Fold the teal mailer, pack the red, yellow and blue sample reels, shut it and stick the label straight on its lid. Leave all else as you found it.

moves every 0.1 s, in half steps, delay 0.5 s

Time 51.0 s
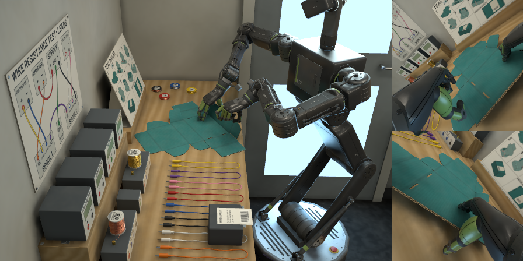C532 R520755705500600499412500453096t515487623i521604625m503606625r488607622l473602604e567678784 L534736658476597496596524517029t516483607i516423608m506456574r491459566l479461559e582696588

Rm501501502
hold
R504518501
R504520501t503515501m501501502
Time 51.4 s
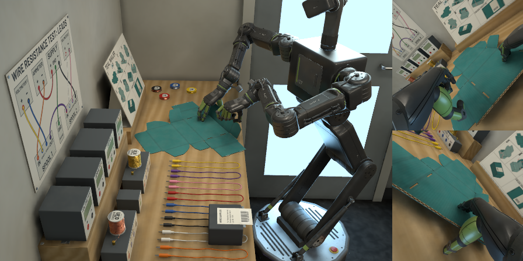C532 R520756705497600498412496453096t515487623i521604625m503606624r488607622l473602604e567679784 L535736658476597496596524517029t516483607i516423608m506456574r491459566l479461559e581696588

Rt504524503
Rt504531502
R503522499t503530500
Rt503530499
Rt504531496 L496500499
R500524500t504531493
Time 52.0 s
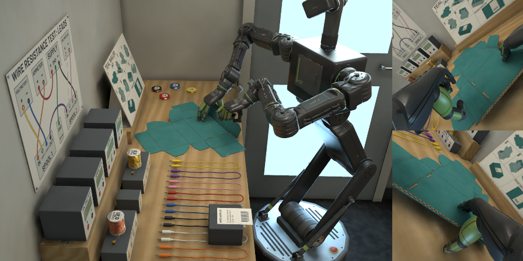C532 R520756705496600497412495453096t516492623i521604625m504606624r488607622l473602603e567679784 L535736658476597496596524517029t516483607i516423608m506456574r491459566l479461559e581696588

Rt504529490
Rt502516494
Rt500507498
Rt498496501
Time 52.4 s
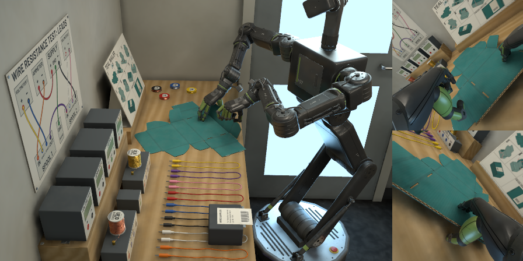C532 R520756705498600498412497453077t519514625i521604625m503608625r488607622l473602603e567678784 L535736659476597496596524517029t516483607i516423608m506456574r491459566l479461559e581696588

Rt496484504
Rt495474504
Rt498490503l500501499
Rt497489502
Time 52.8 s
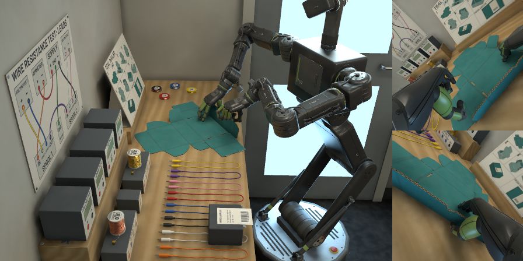C532 R520756705496600497412495453052t522539621i521604625m504608624r488607622l472603603e567679784 L535735659476597496596524517029t516483607i516423608m506456574r491459566l479461559e581696588

Rt498493502
Rt498493501
L505500504
L531504526497494508500e496526535
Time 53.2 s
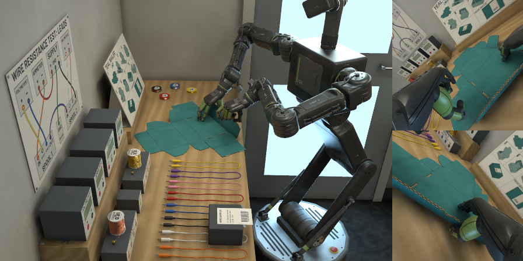C532 R520756705496600497412495453060t520529623i521604625m504605625r488607622l472603603e567679784 L535736658476597496596524517029t516483607i516423608m506456574r491459566l479461559e581696588

L554510545497488514500e502562565
L540524536499490510500e513572552
L515540512499496504500e522560521
Rl500501500 L501548498e526554505
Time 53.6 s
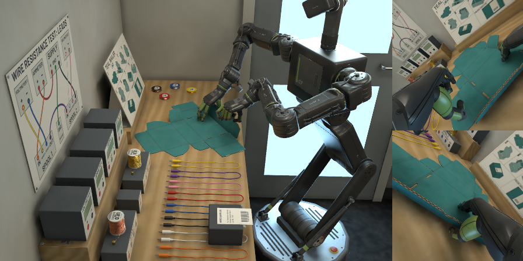C532 R520756705497600497412496453063t519527624i521604625m503604625r488607622l473601604e567679784 L535736658476597496596524517029t516483607i516423608m506456574r491459566l479461559e581696588

L499548496e529550502
L499540497e525540502
L498518499
hold
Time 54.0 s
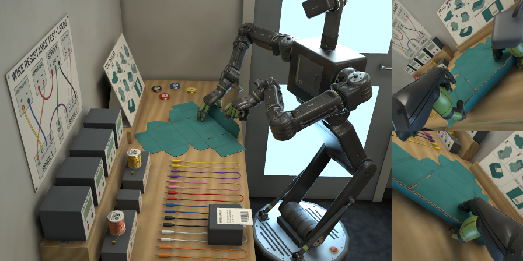C532 R520756705496600497412496453063t519527624i521604625m504605625r488607622l473601604e567679784 L542738665470595493593531522029t516483607i516423608m506456574r491459566l479461559e582707597

hold
R499500497500500500500 L499500497
hold
Rt498495501
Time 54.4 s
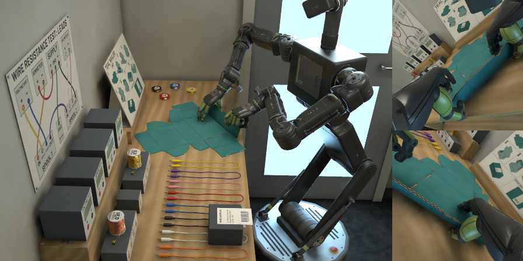C532 R520756705496600497412496453063t519526624i521604625m504605625r488607622l473601604e567679784 L543748665470595492592531522029t516483607i516423608m506456574r491459566l479461559e588717598

Rt499497501
Rt498496501
hold
Rt499495500
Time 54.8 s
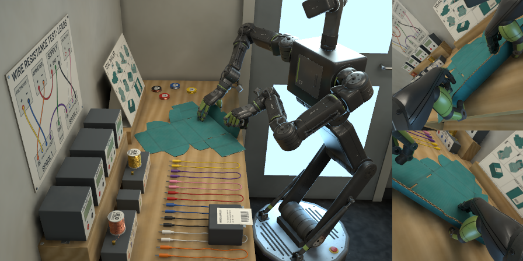C532 R520756705496600497411495454066t518524624i521604625m504606626r488607622l473601604e567679784 L542749665470595493592531522029t516483607i516423608m506456574r491459566l479461559e588718598

Rt499494501 L502510501e509516505
L504522501e521532506
Rt498494501 L504520499e520526505
hold
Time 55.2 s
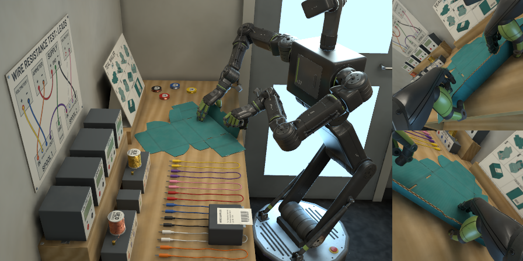C532 R519755704497600497412496453069t517521625i521604625m505607626r488607622l473601604e567679784 L542749665470595493592531522029t516483607i516423608m506456574r491459566l479461559e588717598

hold
Rt499494500 L503500499
Lm500500501
L493498491500506500500
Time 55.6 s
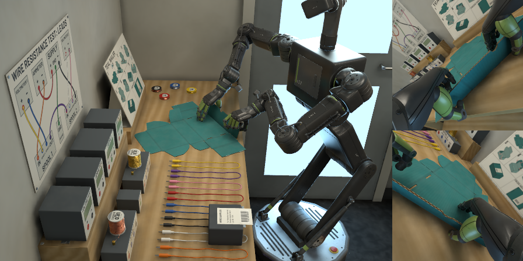C532 R519755704497600497412496453071t517520626i521604625m505607626r488607622l473601604e567679784 L542752665470595493592531522029t516483607i516423608m506456574r491459566l479461559e591721598

Rt498494501 L481498482500514500500m500501501
L469500480500522500500
L459500485502528501500
Rt499494500 L462498493502532501500
L471496503502534501500m500499499e496472464
Rt499493500 L475498510502534501500e494470470
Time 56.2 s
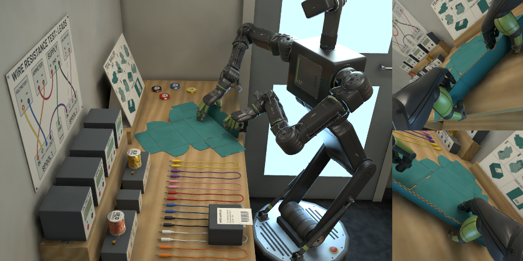C532 R519755704497600497412496453072t517519626i521604625m505607626r488607622l473601604e567679784 L541752665470595493593531521029t516483607i516423608m506456574r491459566l479461559e592722597

L477498511502534501500
L481498512502534501500
L484498515500534500500
L487498519500534500500
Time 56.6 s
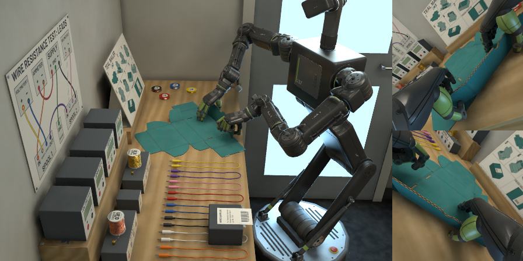C532 R519755704497600497412496453072t516518626i521604625m505607626r488607622l473601604e567679784 L534752662469595499595531502029t516484607i516423608m506457575r491459566l479461559e592717588

L485496518502534501500
Rt498493500 L489498519502532501500
L493498521502532501500e484466498
L494498521502530501500
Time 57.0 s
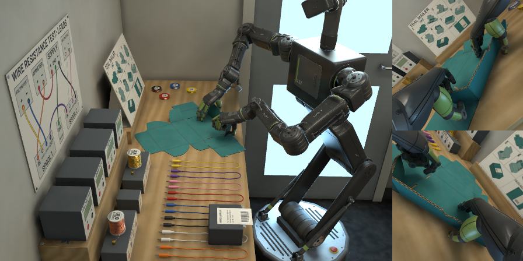C532 R519755704497600497412496453073t516517626i521604625m505607626r488607622l473601604e567679784 L528752665470595507592531477029t516484607i516423608m506456574r491459566l479461559e591711582

L494498523502528501500
L496500524500528500500t500499500
L500502523500528500500
Rt499494500 L501502522502528501500
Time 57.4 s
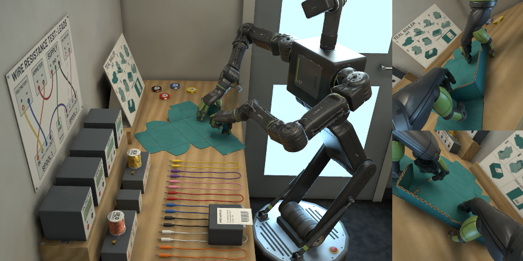C532 R519755704497600497412496453073t516517626i521604625m505607626r488607622l473601604e567679784 L525752669473595514584531454029t516484607i516423608m506456574r491459566l479461559e589706580

L501502522502528501500
Rt499494500 L503504527500530500500
Rt499494500 L507506534500532500500t501500500
Rt499494500 L508500532500526500500
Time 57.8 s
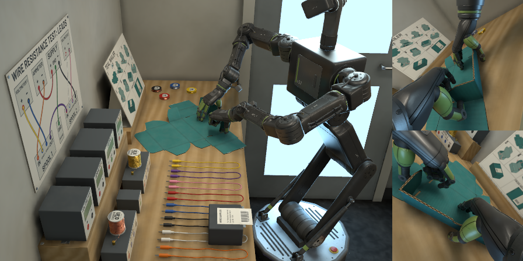C532 R519755704497600497412496453075t515516626i521604625m505607626r488607622l473601604e567679784 L524753675477595520571531437029t516484607i516423608m506456574r491459566l479461559e585698582

Rt499494500 L510496525500516500500
L514496520
L514498515m500501501
Rt498494500 L512498508t500500499
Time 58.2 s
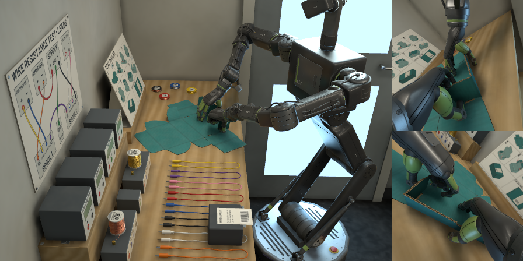C532 R519755704497600497412496453076t515515626i521604625m505607626r488607622l473601604e567679784 L524754681482595525555531423029t516483607i516423608m506456574r491459566l479461559e579687588

hold
Rt499494500
hold
Rt499494500
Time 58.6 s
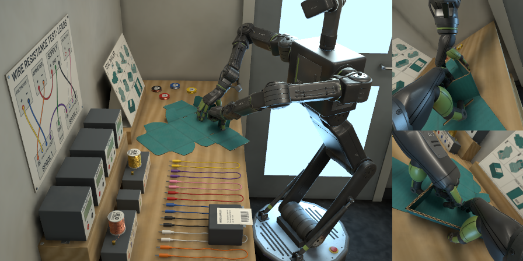C532 R519755704497600497412496453077t516514626i521604625m505607626r488607622l473601604e567679784 L526755687486595527544531416029t516484607i516423608m506456574r491459566l479461559e575674599

hold
Rt499494500 L501496498t499499499
L492480482500498500500m501500499
Rt499494500 L478460460500494500500
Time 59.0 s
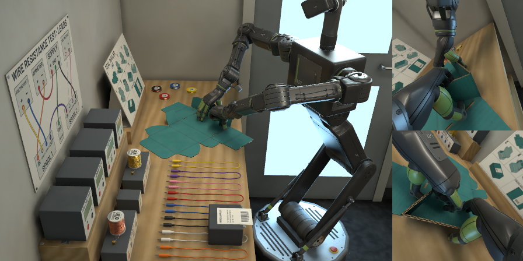C532 R519755704497600497412496453078t515512626i521604625m505607626r488607622l473601604e567679784 L527755688486595527544531416029t517484607i516423608m506457575r491459566l479461559e575676598

L482440445502490501500
L499430438500490500500t500501500m499500500
Rt499494499 L513436433496494499500
L520452431495498496500
L526480427493502495500
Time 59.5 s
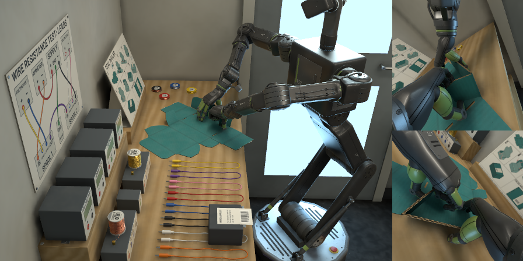C532 R519755704497600497412496453080t514510626i521604625m505607626r488607622l473601604e567679784 L526753687486595527545531416028t516483606i516423608m506457575r491459566l479461559e575674598

Rt499495500 L528504423491504495500
Rt499495500 L528516421491506495500e518466485
L528518421491506495500e518482474
Rt499495499 L530518422491506495500e520490469
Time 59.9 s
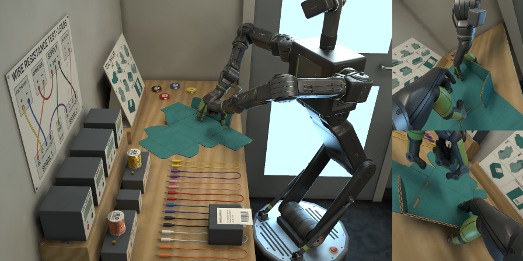C532 R519755704497600497412496453082t514509627i521604625m505607626r488607622l473601604e567679784 L524742675484595526550531419028t516483606i516423608m506457574r491459566l479461559e579660589

L530518422491508495500e520494469
Rt499496499 L533532425489506494500e515504471
L535548432486502491500e509514474
Rm500498500 L524562456489500494500e499538478
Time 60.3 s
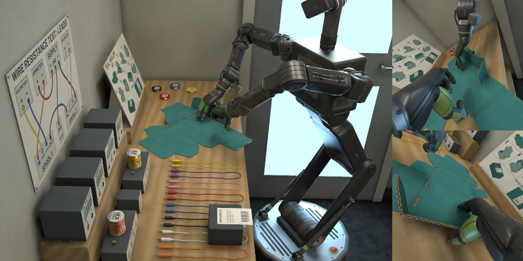C532 R519755704497600497412496453084t513506626i521604625m505607626r488607622l473601604e567679784 L529739659487597521549525417029t516483607i516423608m506457574r491459566l479461559e584648585

Rt500499500 L511566481494500498500e490554486
L503544497
Rm500498501 L502514501
Rm500498501
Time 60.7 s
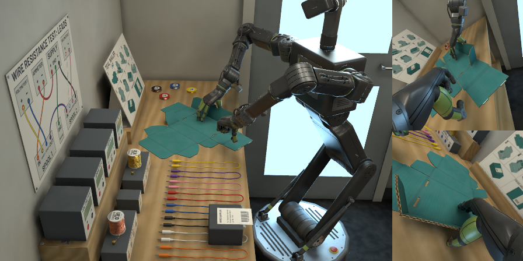C532 R519756704497600497412496453089t512502626i521604625m505607626r488607622l473601604e567679784 L535744641492598515546518413029t516483607i516423608m506457574r491459566l479461559e589647577

Rm500497501
hold
Rt499500500
R504496501t503498499i500495501m499495499r500495500l499499501 L503482499
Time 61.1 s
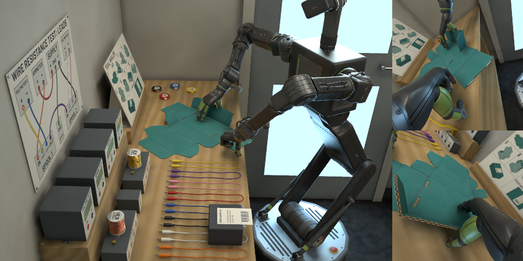C532 R519756704497600497412496453090t512501625i521604625m505606626r488607622l473601604e567679784 L539758633495599509546511412029t516483607i516423608m506457574r491459566l479461559e588656573

R504484501 L502442501
R501474504501494498500t502499499r500495500l499498501 L502416488e525430502
R498474512503480497500t500502500m500496500r500495500l500496502 L508426458502502501500
R493480519505470498500t500504500m500495500r500495500l500495502 L514446431504504499500e545466463
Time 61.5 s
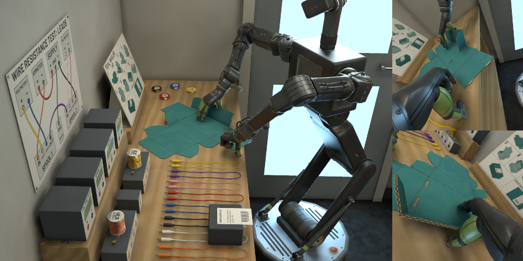C532 R519756704496600497412495453090t512501626i521604625m505606626r488607622l473601604e567679784 L539758634495599509546510412029t516483607i516423608m506457574r491459566l479461559e588656573

R491482520503466497500t500504500i501505498r500495500l500495502 L515456423504504499500e548482454
R489486517503470497500t500503500i501509498m500496500r500495500l500495502 L514458420502504501500e552488451
R488490517t500503500m500495500r500495500l500494501 L513456422502506501500e550492454
R492496512500496500500t500503500i500507498r500495500 L512456424502506501500e550494461
